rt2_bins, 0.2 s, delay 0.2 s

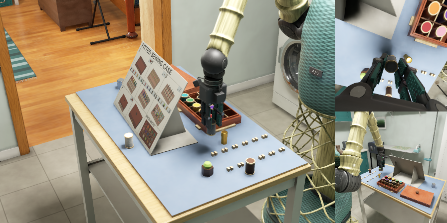R 680 -55 134, 1 -1 -100, -99 14 -1, 30. Base. Camera 1631 1028 1032, -49 -70 -51, -81 59 -3

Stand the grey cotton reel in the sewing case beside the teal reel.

0 109 96 130 128 128 128 195 128 128 128
